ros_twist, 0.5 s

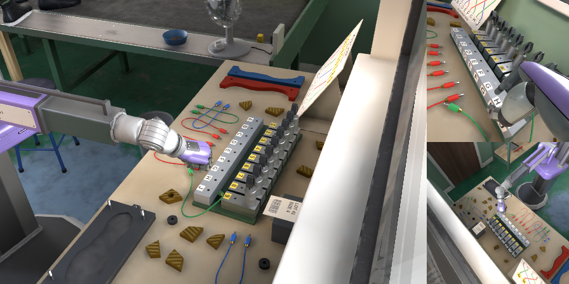R 734 304 95, -18 21 -96, 67 74 4, 8, tips 15 28 122, 15 67 123, 7 36 86, -9 32 78, -18 32 70. Base. Camera 1395 -474 962, -48 63 -61, 81 58 -4

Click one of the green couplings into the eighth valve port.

twist: {linear: {x: -0.054, y: -0.002, z: -0.067}, angular: {x: 0.44, y: 0.53, z: -0.14}}
gripper: {position: 0.008}
thumb: {thumb_x: 0.000, thumb_y: 0.000, thumb_z: 0.000}
index: {index_x: 0.000, index_y: 0.000, index_z: 0.000}
middle: {middle_x: 0.000, middle_y: 0.000, middle_z: 0.000}
ring: {ring_x: 0.000, ring_y: 0.000, ring_z: 0.000}
little: {little_x: 0.000, little_y: 0.000, little_z: 0.000}
cmd_vel: {linear: {x: 0.000, y: 0.000}, angular: {z: 0.000}}
